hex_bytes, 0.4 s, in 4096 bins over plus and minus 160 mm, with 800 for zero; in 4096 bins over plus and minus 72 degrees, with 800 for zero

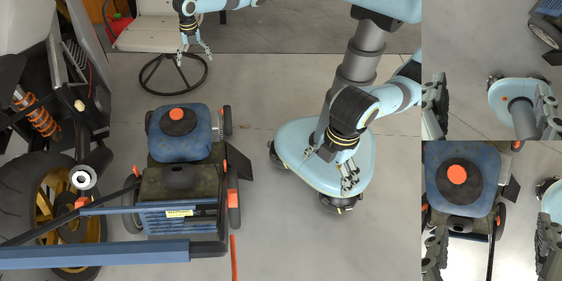R -122 645 968, 2 100 0, 97 -2 26, 104. L 239 610 383, 0 100 0, -60 0 80, 104. Camera 1378, -7 76 64, 100 9 0

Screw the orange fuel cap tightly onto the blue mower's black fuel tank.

9CA4145A180280C446000800800800800800800000
